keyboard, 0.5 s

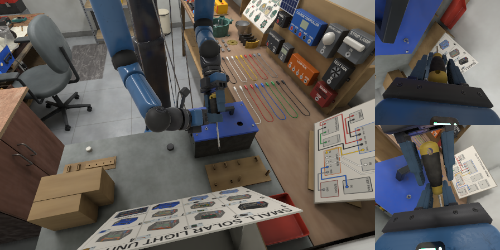R 95 489 440, 84 41 37, 54 -71 -45, 26. L 96 472 468, 8 57 -81, 55 -71 -44, 49. Base. Camera 726, -1 76 64, 100 1 0

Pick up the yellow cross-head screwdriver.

R> f1 z20 L> x26
